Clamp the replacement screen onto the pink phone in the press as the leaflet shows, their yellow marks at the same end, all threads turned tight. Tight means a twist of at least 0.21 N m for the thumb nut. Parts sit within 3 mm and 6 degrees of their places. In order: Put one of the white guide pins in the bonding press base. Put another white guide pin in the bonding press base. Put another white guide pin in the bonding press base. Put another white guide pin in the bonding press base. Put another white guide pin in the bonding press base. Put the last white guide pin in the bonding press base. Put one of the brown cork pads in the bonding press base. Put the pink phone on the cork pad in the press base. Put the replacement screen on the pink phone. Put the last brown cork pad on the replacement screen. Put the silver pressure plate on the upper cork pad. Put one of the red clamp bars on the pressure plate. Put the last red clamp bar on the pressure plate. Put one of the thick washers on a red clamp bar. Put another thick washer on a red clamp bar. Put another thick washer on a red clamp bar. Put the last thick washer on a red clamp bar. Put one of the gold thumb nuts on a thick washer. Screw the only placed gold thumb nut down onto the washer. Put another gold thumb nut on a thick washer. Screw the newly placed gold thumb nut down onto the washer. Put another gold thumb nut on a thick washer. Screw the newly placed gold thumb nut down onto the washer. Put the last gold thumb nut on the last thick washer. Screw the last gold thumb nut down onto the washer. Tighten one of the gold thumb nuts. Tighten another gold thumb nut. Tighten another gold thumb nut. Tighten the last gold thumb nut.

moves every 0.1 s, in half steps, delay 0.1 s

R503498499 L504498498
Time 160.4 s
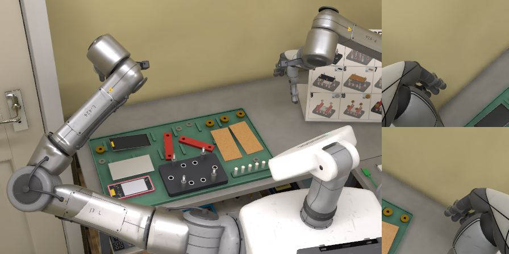C544 R587741544500600500479500598104t509490633i525612635m507613635r489613631e676715523 L468735522500600500520500402104t509510633i525388635m507387635r489387631e433738438

B496502502
R502500497 B486508507
B474516514
R497492486 B463523520
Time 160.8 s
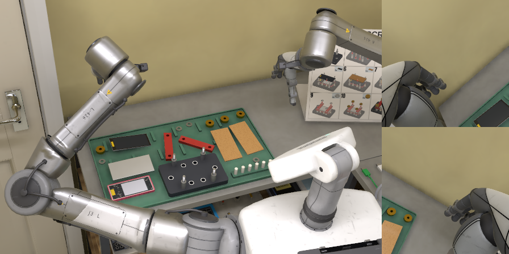C544 R583742539500600499477501597104t509490633i525612635m507613635r489613631e671715519 L465735514500600499523499403104t509510633i525388635m507387635r489387631e430738428

B455528524
B450530526
B451529526
B457525524
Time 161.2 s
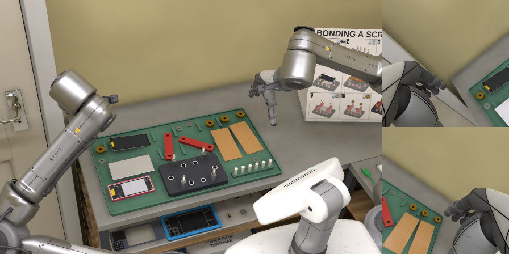C544 R566741516500600500471500596104t509490633i525612635m507613635r489613631e659714506 L449735484500600500529500404104t509510633i525388635m507387635r489387631e423738402

L505498504 B466520519
B477514513
B489507506
hold
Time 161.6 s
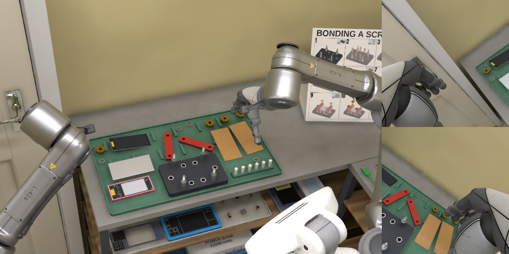C544 R555741500500600500466500594104t509490633i525612635m507613635r489613631e646715493 L441735462500600500534500406104t509510633i525388635m507387635r489387631e418738375

hold
hold
hold
hold
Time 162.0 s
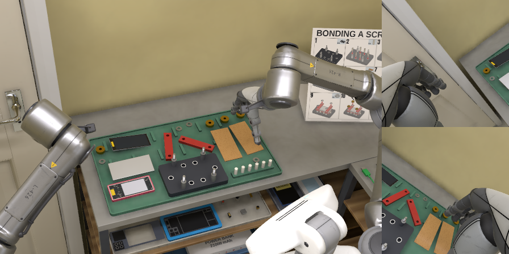C544 R556742502500600500466500594104t509490633i525612635m507613635r489613631e646715493 L441735463500600500534500406104t509510633i525388635m507387635r489387631e418738375

hold
hold
hold
L503498500
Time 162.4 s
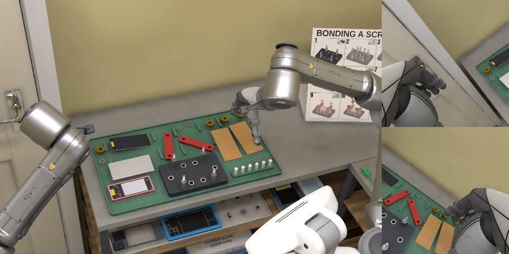C544 R555741501500600500466500594104t509490633i525612635m507613635r489613631e646715493 L441735462500600500534500406104t509510633i525388635m507387635r489387631e418738374

L503496497
R503490497e499494502 L503488497e500494503
R503474500e499478502 L503474497e499478504
R503458500e499462502 L504458498e501462506
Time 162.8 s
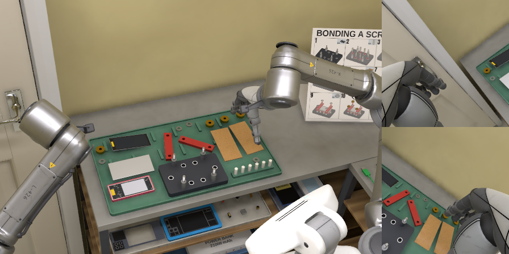C544 R555739501500600500466500594104t509490633i525612635m507613635r489613631e646712493 L441733462500600500534500406104t509510633i525388635m507387635r489387631e418735374

R503450497e499456502 L504450498e501454506
R503448497e497454500 L504448498e501454506
R503454500e500458500 L501452498e501458506
R503466500e502466501 L501464498e500466503
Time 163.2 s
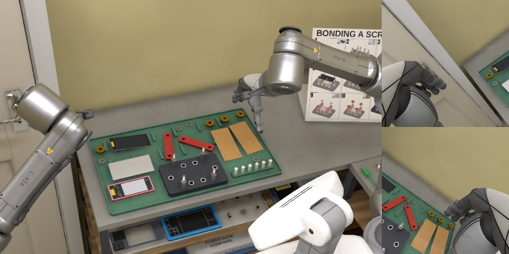C544 R555728501500600500466500594104t509490633i525612635m507613635r489613631e646702493 L441722462500600500534500406104t509510633i525388635m507387635r489387631e418725375

R503482497 L503482500e500482503
hold
R503500500
hold
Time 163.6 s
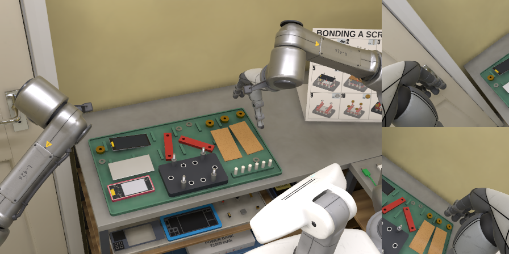C544 R555726501500600500466500594104t509490633i525612635m507613635r489613631e646699493 L441720463500600500534500406104t509510633i525388635m507387635r489387631e418723374

L503496497
hold
Ri499500500m500496500
Ri497500500m499475496r499483501
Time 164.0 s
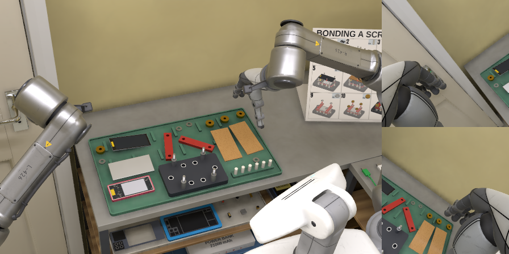C544 R555726501500600500466500594104t509490633i525612635m507613635r489613631e646700493 L441720462500600500534500406104t509510633i525388635m507387635r489387631e418723374

Ri494500500m499446477r499454491
Ri493500499m500445459r500435460
Rm501468455r501453443
Rm501489473r502482455
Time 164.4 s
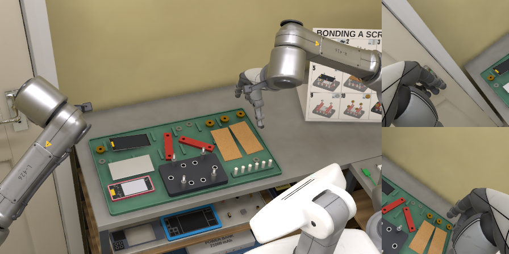C544 R555726501500600500466500594076t509490633i518612634m506552602r488550605e646700493 L441720462500600500534500406104t509510633i525388635m507387635r489387631e418723374

Rm501497490
Rm500498494r500500494
Rr500500498
Rm500500497
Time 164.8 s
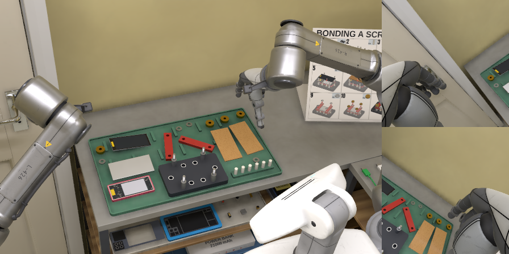C544 R555726501500600500466500594074t509490633i517612634m507547582r489543572e646699493 L441720462500600500534500406104t509510633i525388635m507387635r489387631e418723374

R500500497
R497502495497498503500
R490506490494496508500e506500499
R485512487491494511500e508496496
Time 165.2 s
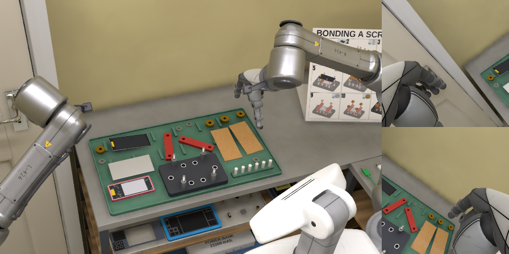C544 R554727500499600498465501594074t509490633i517612634m507547580r489543572e646700493 L441720462500600500534500406104t509510633i525388635m507387635r489387631e418723374

R480514484489494514500e508498496
R475516477485492516500e510502498
R470518473481492520500e513502497
R466518469475494524500e514498496
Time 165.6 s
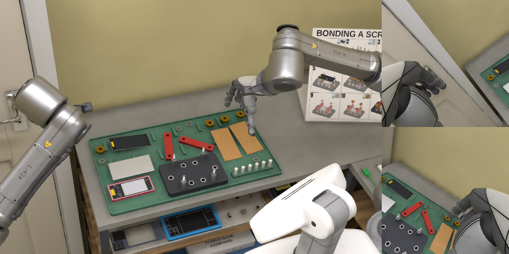C544 R548730496489599488460507591074t509490633i517612634m507547580r489543572e648699492 L441720462500600500534500406104t509510633i525388635m507387635r489387631e418723374

R463514467470496530500e517502496
R461508465466498535500e521502494
R460504467464502538500e524502493
R457494470459506541500e524502493
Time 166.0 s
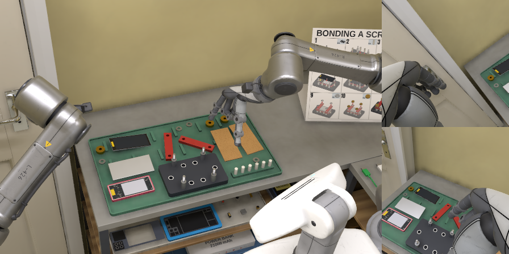C544 R539733488469589466455518588074t509490633i517612634m507547580r489543572e651698491 L441720462500600500534500406104t509510633i525388635m507387635r489387631e418722374

R459484477455510546500e525504492
R462472492452518549500e529502490
R467462512450526552500e529504490
R473444517440534554500e529506490
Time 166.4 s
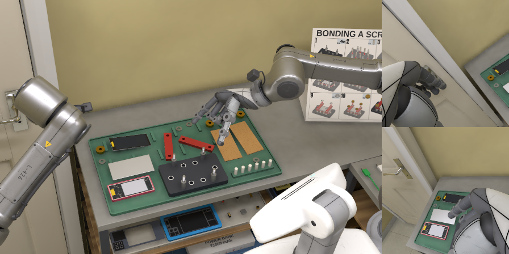C544 R527727484435553445456534583074t509490633i517612634m507547580r489543572e658697488 L441720462500600500534500406104t509510633i525388635m507387635r489387631e418722374

R481412492412540554500e529508490
R487388471380542552500e525510492
R498384480363542548500
R510396503355542544500
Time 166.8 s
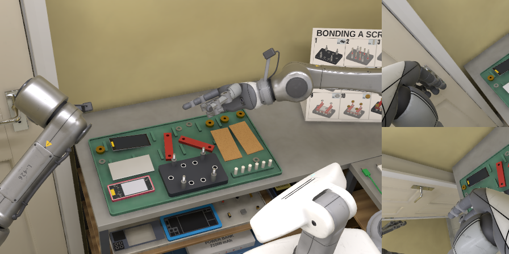C544 R522702482412480457459577550074t509490633i517612634m507547580r489543571e663698486 L441720462500600500534500406104t509510633i525388635m507387635r489387631e418722374

R520418526353540540500
R522444552349538536500
R519474581343540537500
R518508598343544537500
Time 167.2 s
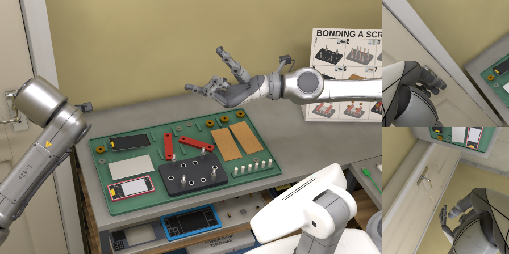C544 R526688494418448521444580479074t509490633i517612634m507547580r489543571e667699484 L441720462500600500534500406104t509510633i525388635m507387635r489387631e418723374

R523542599346546534500
R527572587350546532500
R532596568358548528500e495524509
R536612548366552522500e494518508
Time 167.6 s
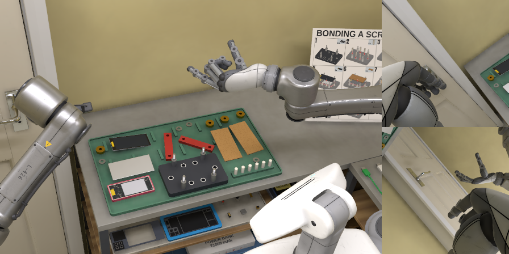C544 R532705518449508586414504449074t509490633i517612634m507547580r489543571e666706487 L441720463500600500534500406104t509510633i525388635m507387635r489387631e418723374

R537616528377554518500e494516508
R538618508386554515500e494520508
R539614493396554510500
R539606480408552505500
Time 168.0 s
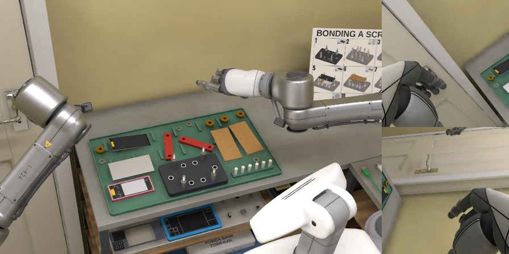C544 R541733521476573564405469500074t509490633i517612634m507547580r489543571e666710488 L441720462500600500534500406104t509510633i525388635m507387635r489387631e418722374

R537594471420550499500
R535580467433546497500
R532570464444542496500
R531556466454536493500
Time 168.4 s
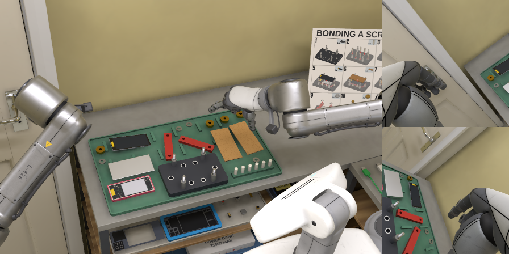C544 R550753513493597523413483546074t509490633i517612634m507547580r489543571e665712489 L441720462500600500534500406104t509510633i525388635m507387635r489387631e418722374

R527544470462530492500e493510505
R520530475473522496500e495512503
R515520481483514496500e497510503
R509510489490508497500e497504503
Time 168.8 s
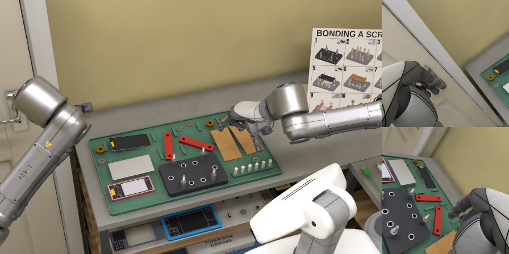C544 R554761507499600503422497562074t509490633i517612634m507547580r489543571e665714489 L441720462500600500534500406104t509510633i525388635m507387635r489387631e418723374

hold
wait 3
R504498498
hold
R503498497
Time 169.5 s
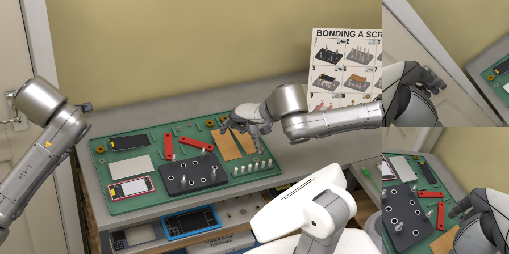C544 R555762506500600500423500564074t509490633i517612634m507547580r489543571e664714489 L441720462500600500534500406104t509510633i525388635m507387635r489387631e418722374

R503498497
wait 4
R513508503t501503500i500496501 L505510504500508500500
R528518507502500501500t501506501i500490502 L507526511500518500500
R544530513t501508500i499488501 L509544518500530500500
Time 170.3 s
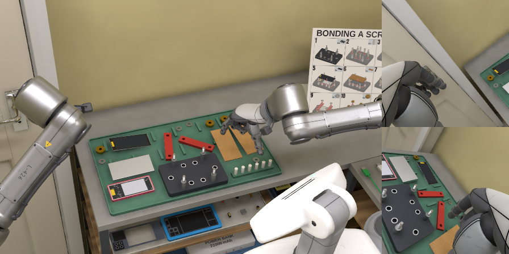C544 R556762506500600500423500564072t509491633i517611634m507547580r489543571e665715489 L441721463500600500532500405104t509510633i525388635m507387635r489387631e418723374

R557540518502500504500t502509500i500488500 L512556523500538500500
R570550521502500504500t502510500i500490500 L514572527500548500500
R578556522503502503500t502510500i500490500 L515584533502554501500
R573556521503500503500t502510500i500490500 L515588535503556500500
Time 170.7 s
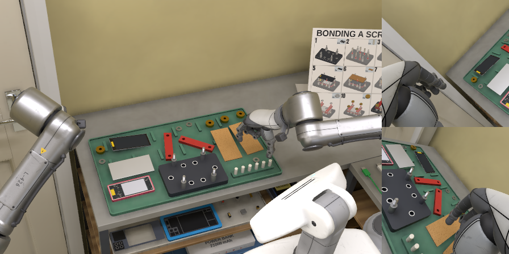C544 R569773511498600502423497564050t511504634i516594635m507547580r489543571e681721480 L443736469500600499498499400104t509510633i525388635m507387635r489387631e418736375

R560550518503500503500t502511500i500489500 L515588533500556500500
R541540513t502511500i500489500 L511580524500546500500
R523530506t502510500i500489500 L507566514500532500500
R512516502t501508500i500490500 L503552505500516500500
